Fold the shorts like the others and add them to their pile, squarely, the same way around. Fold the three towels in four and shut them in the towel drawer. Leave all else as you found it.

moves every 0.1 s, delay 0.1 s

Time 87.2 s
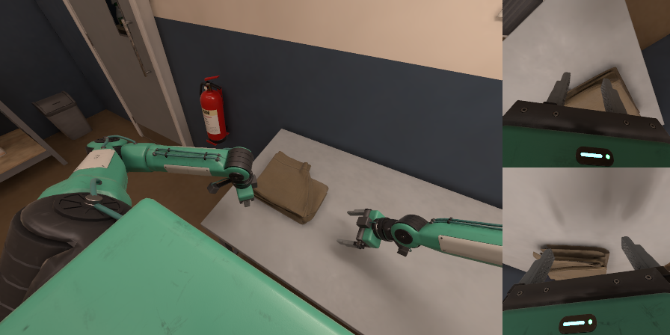C549 R589671326459582540447515416110e647564244 L495649344504599513474489596050e401598344 E532549

R514502506498499507500 L501494496495494502500
R520505512497499510500 L500493497493491502500
R525507517496498513500 L500490497491489502500
R519506511497498510500 L500492497494492502500
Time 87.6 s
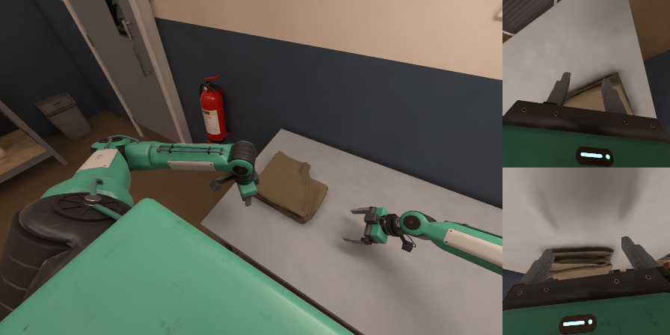C549 R595673330450578537448506415110e648577237 L495647343501600506465495594050e402599346 E532549

L500496498498497501500
R500499499501500500500
R499498499
hold
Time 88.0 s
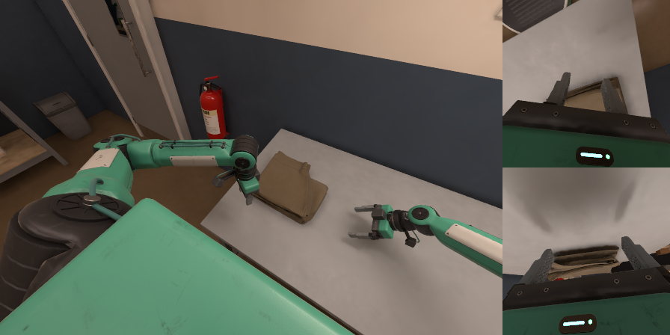C549 R600674333442574534449499414110e646585236 L495645343499600500459500591050e403599346 E532549

hold
L500501500
R499499501 L499501500
L499500500
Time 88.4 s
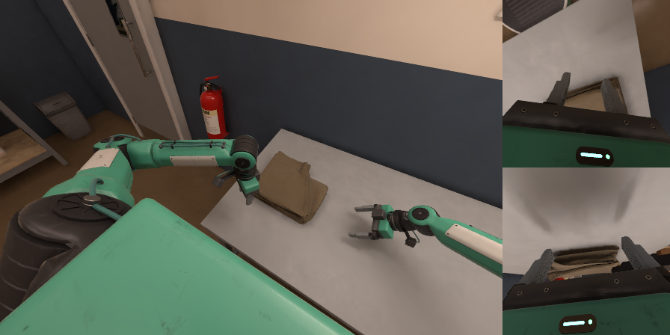C549 R600674333442574534449500414110e646585236 L495645343500600500459500591050e403599346 E532549

hold
hold
R506489486495505498460e507480496 L497498501500497500500
R512480473490510496460e513460490 L494496502500494500500
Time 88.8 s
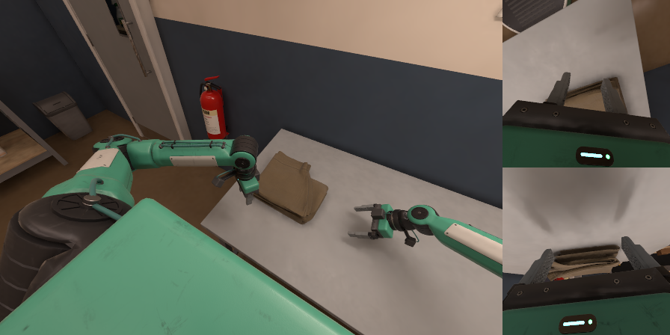C549 R600674333443575534448499414106e647582235 L495645343500600500458500591050e403598346 E532549

R515475467488513494460 L492495502500493500500
R514476467488513494477 L491495503500493500500
R513477468488512495500 L492496503500493500500
R513479468488512495500e506470484 L493497503500493500500
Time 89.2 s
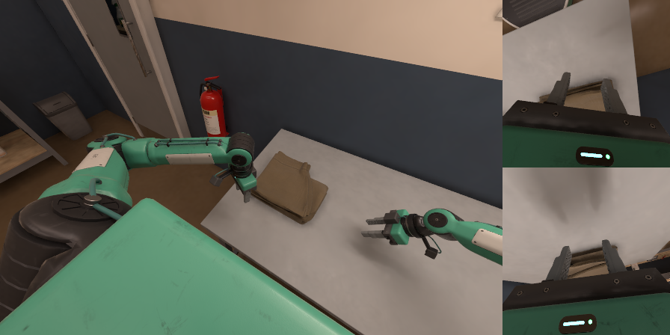C549 R605665322454583531435492425050e652567231 L492644345500600500450500587050e400597345 E532549

R513481468488512495500e506482478 L494497503500493500500
R512483468487512495500e506491474 L494497502500492500500
R511485469488513495500e505498474 L495498501500493500500
R511486470489514495500e504499475 L495498501500493500500
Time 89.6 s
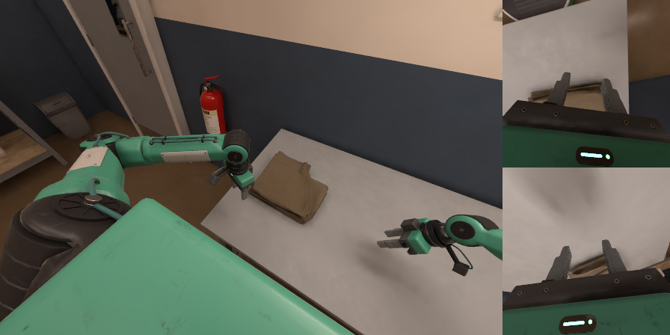C549 R611656307466592522420484443050e655557218 L489642346500600500440500580050e397595344 E532549

R510488470491515496500e503496475 L496498502500493500500
R509489471493516496500e502495476 L496499501500494500500
R508490472494516497500e502502471 L496500500500495500500
R509489472495516497500e501502470 L496499500501495500500
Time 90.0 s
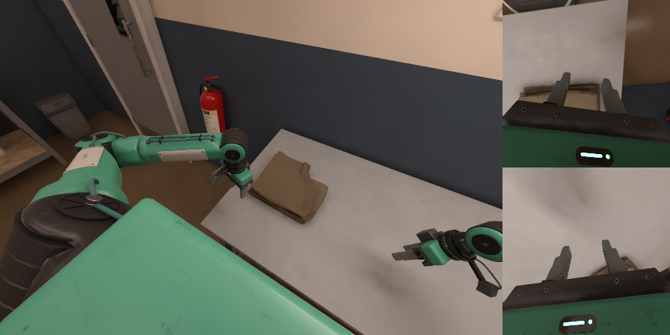C549 R616652295476596517408484465050e656556205 L488642347500600499433500574050e395594343 E532549

R509490471495516497500e500499472 L497499500501494500500
R508490472495517497500 L496499500500494500500
R507491473494517497500 L496500501500494500500
R507491473494517497500 L496500501500494500500
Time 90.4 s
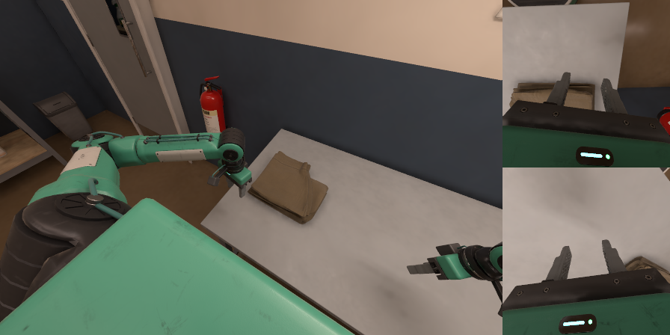C549 R620648283484598515402486490050e656555193 L486642348500600500427500568050e394594343 E532549

R507491473494517497500 L496500500500495500500
R507492472495516497500 L496499499500495500500
R507493472495516497500 L497499499500494500500
R506494473494517497500 L498499499500494500500
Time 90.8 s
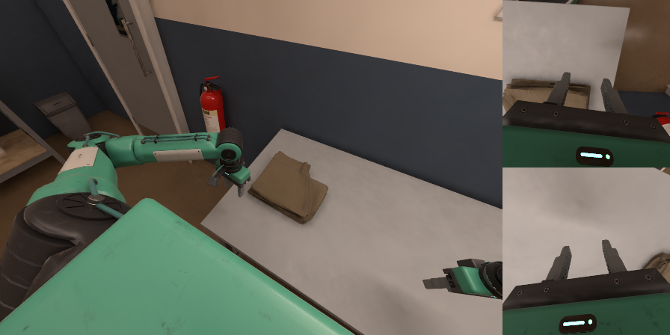C549 R623644271492599510402490516050e654555182 L485642348500600500421500562050e392593342 E532549

R505495474494517497500 L498499499500494500500
R505496474495516497500 L497499499500495500500
R504497473495516497500 L497500499500495500500
R504498475495516497500 L498500498500495500500
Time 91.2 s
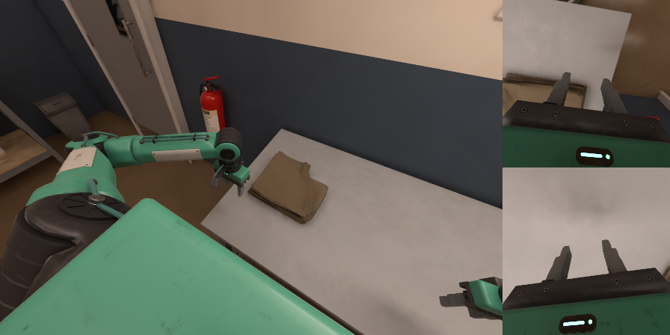C549 R626643260498600504409496540050e652556173 L484642348500600500416500555050e392593341 E532549

R502499484496510498500 L499499498500496500500
L499499499
hold
L499500500
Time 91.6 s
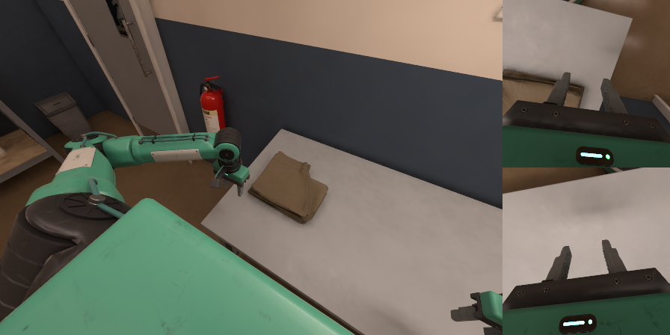C549 R627642255500600500414500551050e651557171 L484642348500600500414500551050e392593342 E532549

hold
hold
L499499498
R499499498 L498499498
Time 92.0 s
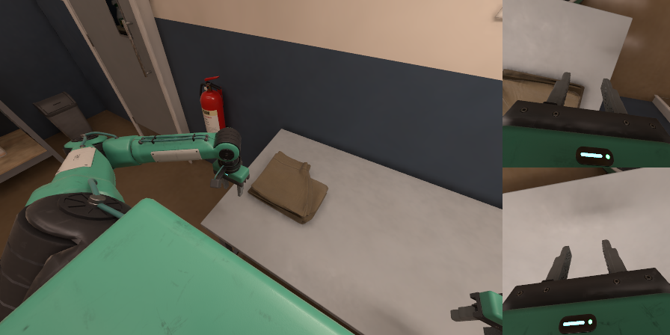C549 R627642255500600499414500551050e651557171 L484642348500600500414500551050e391593341 E532549

hold
hold
hold
hold
B500496500
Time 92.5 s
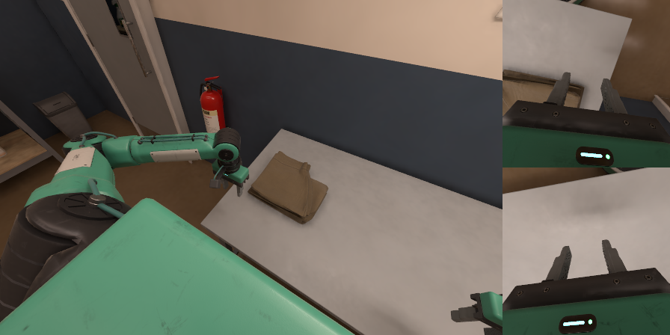C549 R627642255500600499414500551050e651557171 L484642347500600500414500551050e391593341 E532549

B500489500
B500483501
B500478501
R502500498 B500473500
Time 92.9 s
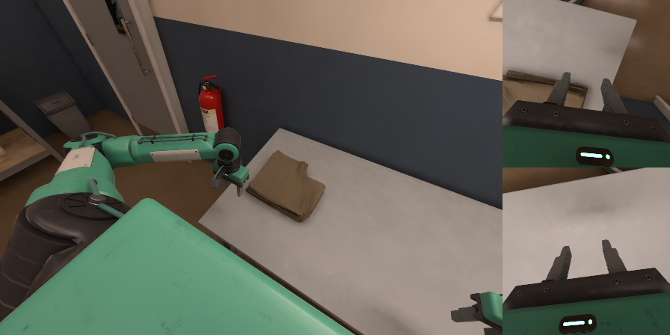C549 R627642254500600499414501551050e651557171 L484642347500600499414500551050e391593342 E532549

B499467500
R500499499 B499462500
B500457500
B500453500
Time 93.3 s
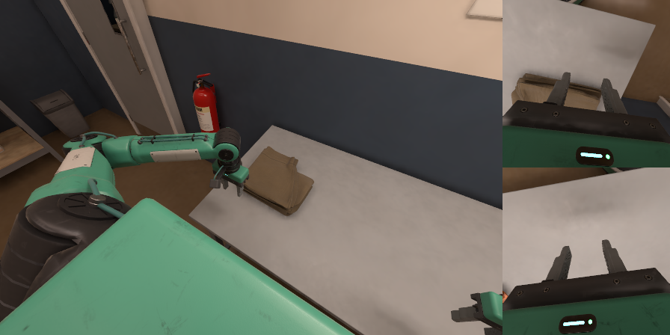C549 R627642255500600499414501551050e650557172 L484642347500600499414500551050e390593342 E532549

B500449501
B500445501
B500440501
B499437501
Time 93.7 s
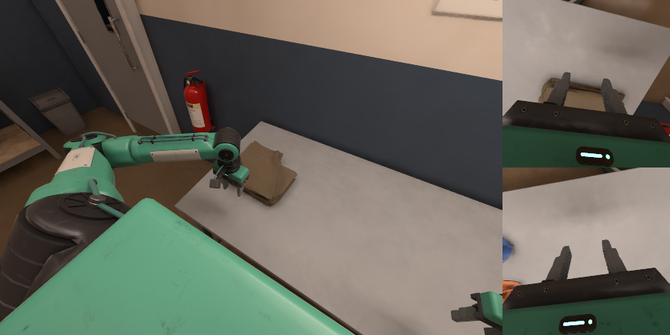C549 R627642255500600499414501551050e652557170 L484642347500600499414500551050e392593341 E532549

B499434500
B500432500
L500499499 B500430501
B500428501
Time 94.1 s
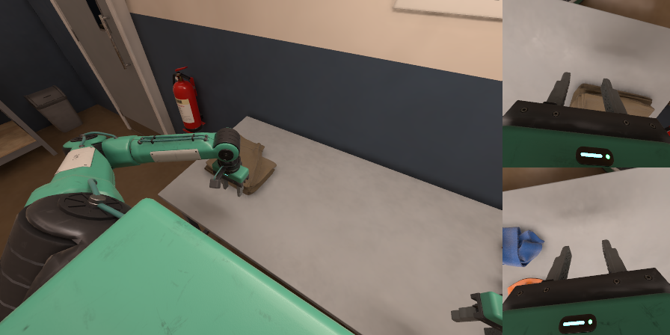C549 R627642255500600500414500551050e648557173 L484642348500600500414500551050e388593343 E532549

B500426501
B500425501
B499425500
B499425500
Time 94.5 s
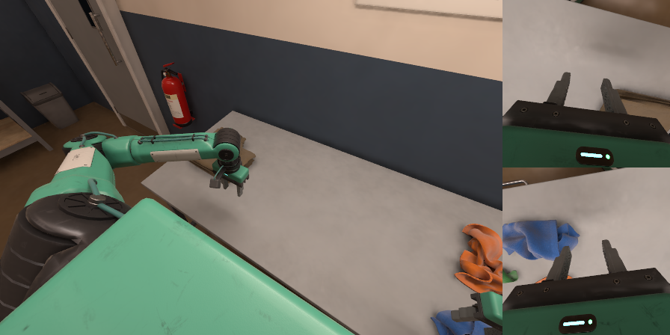C549 R627642255500600499414500551050e648557173 L484642347500600500414500551050e388593343 E532549

B499425501
B500426501
B500427501
B500429501
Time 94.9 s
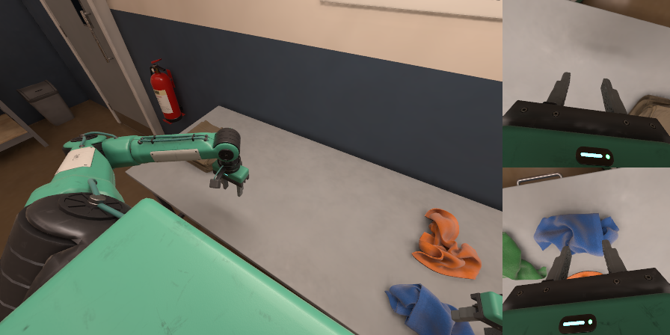C549 R627642255500600500414500551050e651557171 L484642348500600500414500551050e391593341 E532549

B499431501
B499434500
B500437500
B500440501
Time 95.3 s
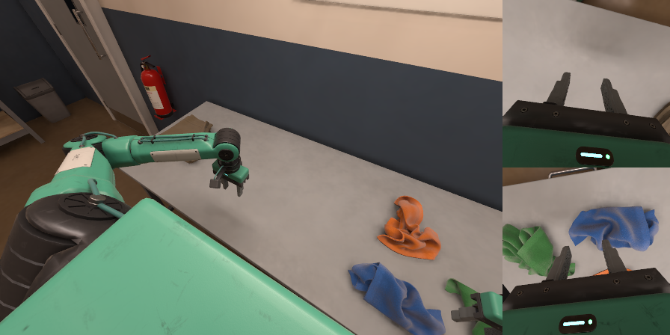C549 R626642255500600500414500551050e648557173 L484642348500600500414500551050e388593343 E532549

B500443501
B500447500
B500452500
B499456501
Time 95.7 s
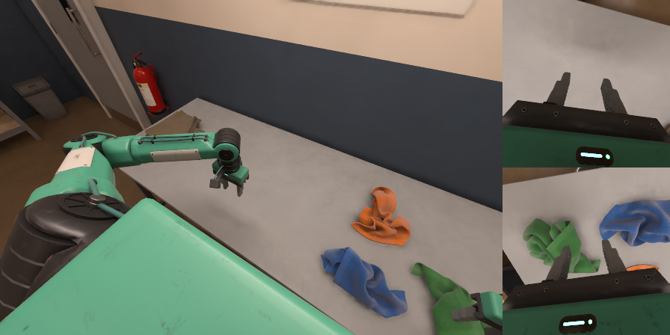C549 R626642255500600500414500551050e648557172 L484642348500600500414500551050e388593343 E532549

B499461501
B500466500
B500471500
B500477500
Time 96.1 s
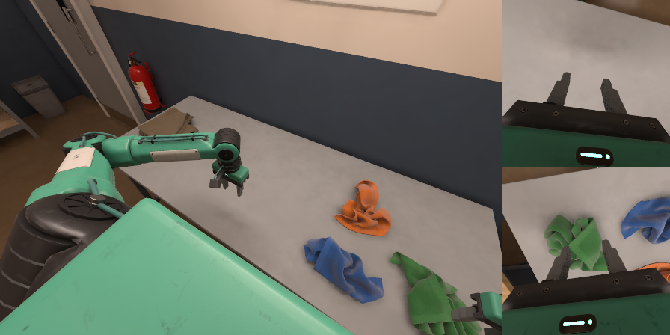C549 R626642255500600500414500551050e649557172 L484642348500600500414500551050e389593342 E532549

B500482500
B500488500
B500494500
hold
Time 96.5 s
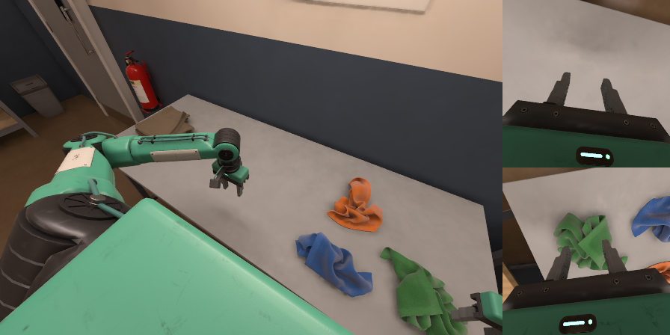C549 R626642255500600500414500551050e650557171 L483642348500600500414500551050e390593342 E532549

hold
hold
hold
hold
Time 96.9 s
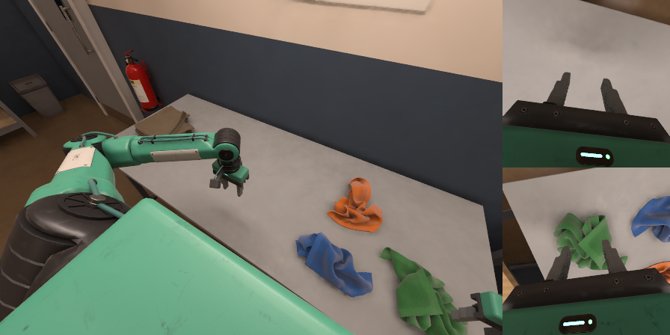C549 R627642255500600499414500551050e651557170 L484642347500600500414500551050e391593341 E532549

E491501
E468505
E436511
E408517
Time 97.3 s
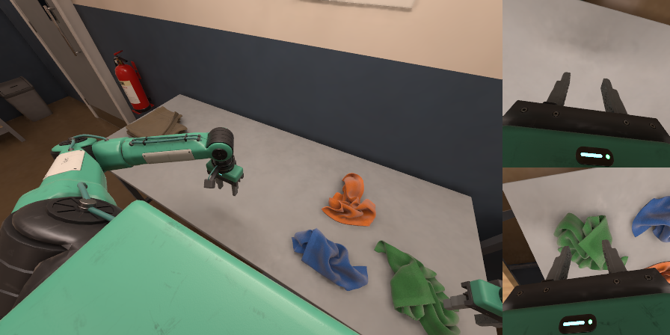C550 R623642268500600499409500541050e657556188 L471642345500600500409500541050e380592329 E525550

E397519
E408517
E437511
hold
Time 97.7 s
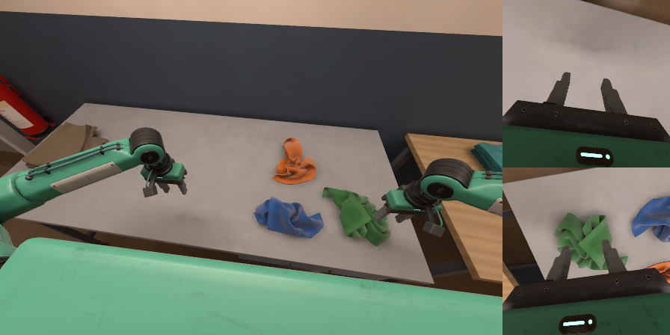C554 R600641314500600500400500503050e662555252 L430641326500600500400500503050e352591276 E503554

hold
hold
hold
hold
hold
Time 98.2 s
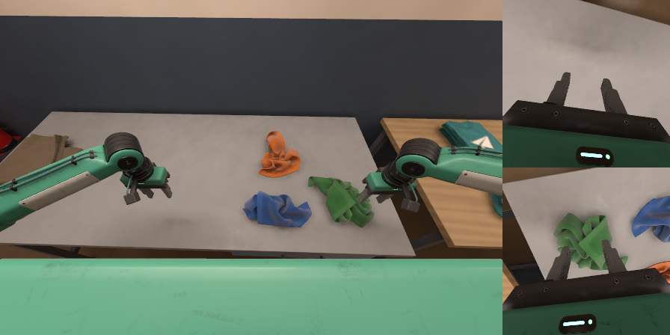C555 R596641318500600500400500498050e661555259 L426640323500600500400500498050e350591269 E500554

R496501501500499500485 L515501497500508500486
R492503504 L530503496500515500500
R491505505500499500500 L538505496500518500500
R491506505500499500500 L537506496500519500500
